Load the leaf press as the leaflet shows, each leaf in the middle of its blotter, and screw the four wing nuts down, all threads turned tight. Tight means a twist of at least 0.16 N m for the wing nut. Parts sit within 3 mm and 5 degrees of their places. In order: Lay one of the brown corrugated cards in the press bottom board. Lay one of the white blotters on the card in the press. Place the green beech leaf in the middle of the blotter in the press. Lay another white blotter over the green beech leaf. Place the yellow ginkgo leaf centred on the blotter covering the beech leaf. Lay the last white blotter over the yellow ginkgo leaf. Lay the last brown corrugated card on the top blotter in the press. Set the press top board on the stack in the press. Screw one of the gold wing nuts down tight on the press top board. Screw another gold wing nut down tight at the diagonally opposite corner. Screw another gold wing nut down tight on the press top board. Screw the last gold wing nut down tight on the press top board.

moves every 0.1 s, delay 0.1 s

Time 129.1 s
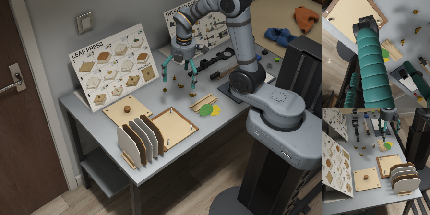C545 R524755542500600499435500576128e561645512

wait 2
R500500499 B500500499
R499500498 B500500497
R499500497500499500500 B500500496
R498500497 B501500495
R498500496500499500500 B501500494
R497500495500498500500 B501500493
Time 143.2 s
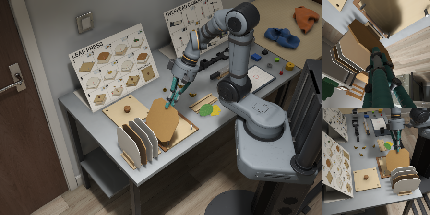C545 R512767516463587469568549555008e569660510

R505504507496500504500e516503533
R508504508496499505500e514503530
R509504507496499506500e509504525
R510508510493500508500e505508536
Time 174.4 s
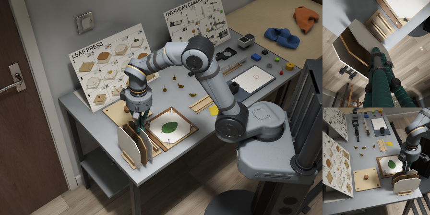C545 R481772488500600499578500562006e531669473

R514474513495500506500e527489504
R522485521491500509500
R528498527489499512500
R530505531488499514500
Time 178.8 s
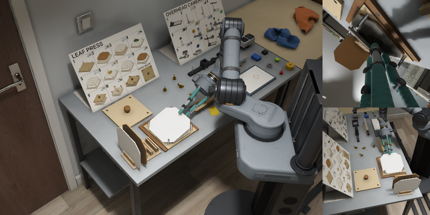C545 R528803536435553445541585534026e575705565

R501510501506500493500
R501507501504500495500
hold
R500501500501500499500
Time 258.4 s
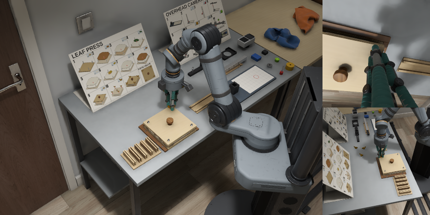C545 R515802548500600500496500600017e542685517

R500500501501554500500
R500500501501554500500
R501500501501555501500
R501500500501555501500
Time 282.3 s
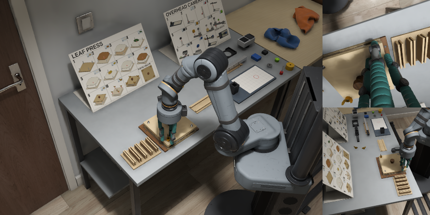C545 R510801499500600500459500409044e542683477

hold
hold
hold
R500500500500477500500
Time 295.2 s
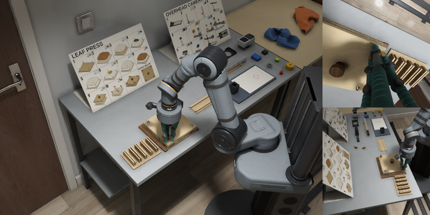C545 R510801499500600500512500401018e542682478

R500500500501521500500
R500500500500509500500
R501500499500503500500
R500500500
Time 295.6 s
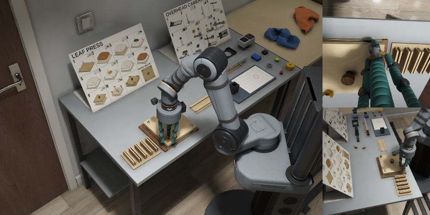C545 R510801499500600500491500400045e542682477

R500500500
hold
hold
R500500500500477500500
R500500500500455500500
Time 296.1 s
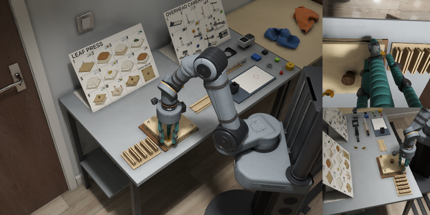C545 R510801499500600500492500400044e542682477

R500500500500446500500
R500500500500445500500
R500500500500445500500
R500500500500445500500
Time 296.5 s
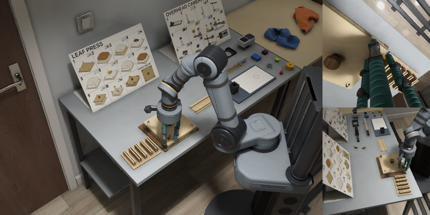C545 R510801499500600500560500420044e542681478

R500500500500445499500
R500500500500446499500
R500500500499446499500
R500500500499445500500
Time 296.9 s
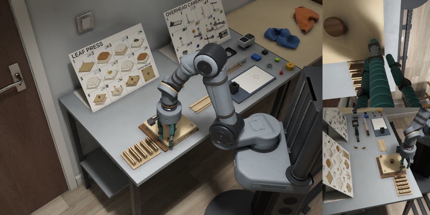C545 R510801499500600501600500499044e542680481

R500500500500445500500
R500500500500445500500
R500500500500446499500e500500503
R500500500499446499500
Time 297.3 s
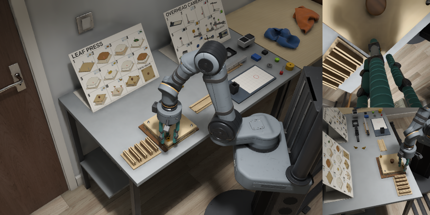C545 R510801499500600501569499573044e542680483

R500500499499446500500
R500500500500445500500
R500500500500445500500
R500501500500445499500
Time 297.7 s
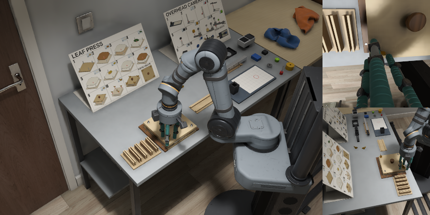C545 R510801499500600500505500600044e543679485

R500501500500446499500
R500500500500446500500
R500499500499445500500
R500500500500445499500
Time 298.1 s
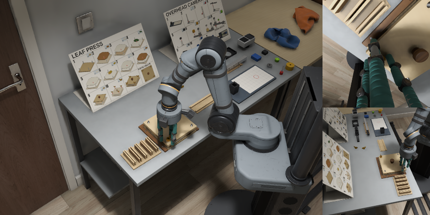C545 R510802499500600501431499572044e543679488

R500500501500446500500
R500500500500446500500
R500500500500446500500
R500500500500448499465
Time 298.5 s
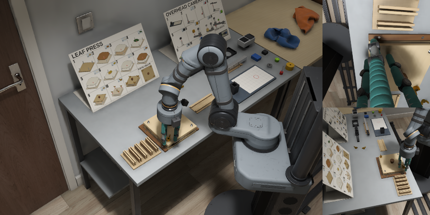C545 R510801499500600501400500499044e544679491

R500500500500462499500
R500500500499479500500e500500500
R500500500499491500500
hold
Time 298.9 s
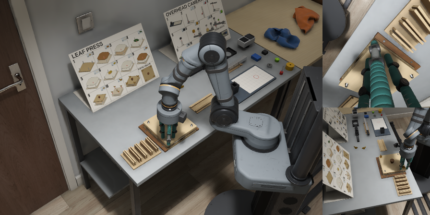C545 R511801499500600500416500445032e545679493

hold
hold
hold
hold
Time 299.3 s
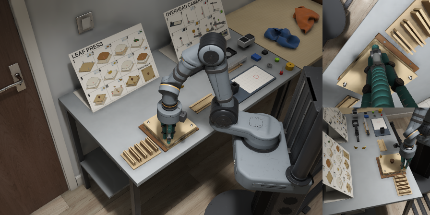C545 R511801499500600500418500443018e544679493

R499500500500523501500
R499500500500546501500
R499500500500555500500
R500500500500555500500
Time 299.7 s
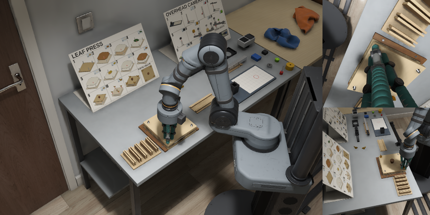C545 R511801499500600500404500473017e544679491

R500500500500555500500
R500500500500555500500
R500500500500555501500
R500500499500555501500
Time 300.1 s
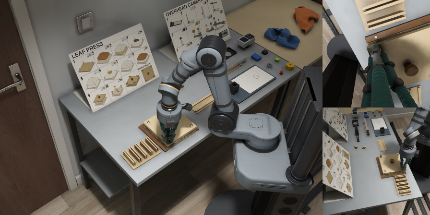C545 R510802499500600501420500560017e543679488

R500500499499555501500
R500500499500555501500
R500500500500556501500
R500500500500556501500
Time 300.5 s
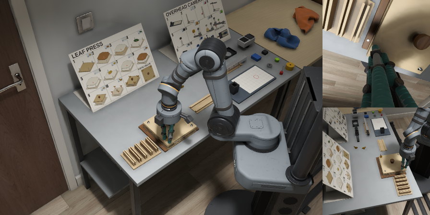C545 R510802499501600500479500598017e542680485

R500500500500555501500
R500500499500555501500
R500500499500555501500
R500500499500555501500
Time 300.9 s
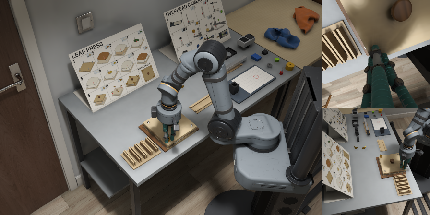C545 R510802499501600500558500582017e542680483

R500500500501555501500
R499500500501555501500
R499500500501555501500
R499500500501555501500
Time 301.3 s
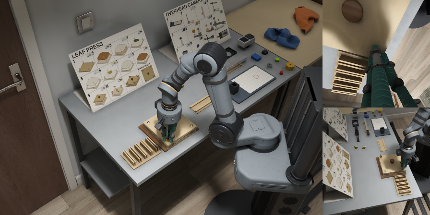C545 R511802499501600500599499513017e542681481

R499500500501555501500
R499500500501555501500
R499500500501555501500
R499500500501555501500
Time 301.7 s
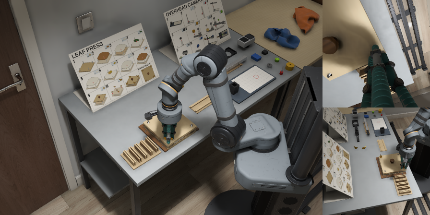C545 R511802499500600499571499429017e542682479

R499500500501555501500
R499500500501553501527
R500500501501538500500
R499500501501522500500
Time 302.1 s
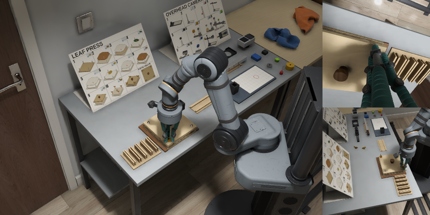C545 R511802499500600500508500400019e542682477

R500500500500509500500
hold
hold
hold
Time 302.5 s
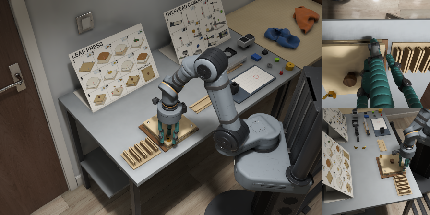C545 R511802499500600500488500401044e542683477

R500500500500477500500
R500500500500455500500
R500500500500446500500
R499500500500445500500
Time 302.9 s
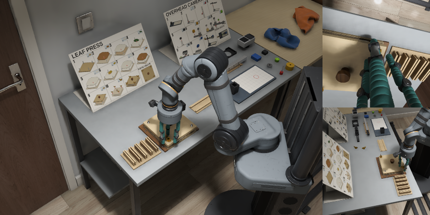C545 R511802499500600500520500402044e542682477

R500500500500446500500
R500501500500446500500
R500500500500445500500
R499500500500445500500
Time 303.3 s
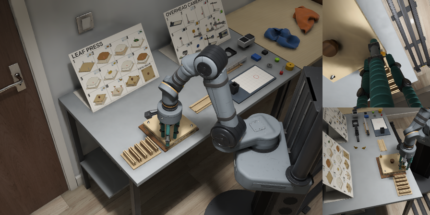C545 R511802499500600500585500447044e542681479

R500500500500445499500
R500500500500446499500
R500500500500446500500
R500500500500445500500
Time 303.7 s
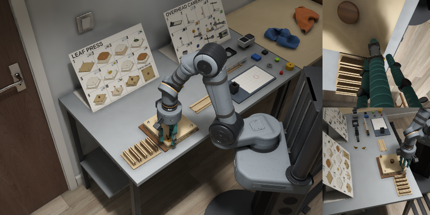C545 R510802499500600500597500526044e542681481

R500500500500445500500
R500500500500445499500
R500500500500445499500
R499500500500446500500
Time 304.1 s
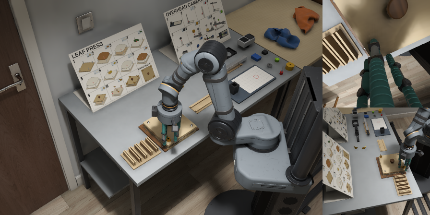C545 R510802499500600501538499593044e542680484

R499500500499446500500
R500500500499445499500
R500501500500445499500
R500501500500446500500
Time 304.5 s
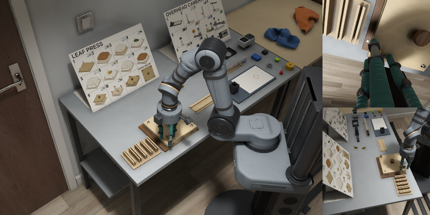C545 R510802499500600500468500595044e543679486

R500500500500446500500
R500500500500446500500
R500500500500445500500
R499500500500445499500e500500505
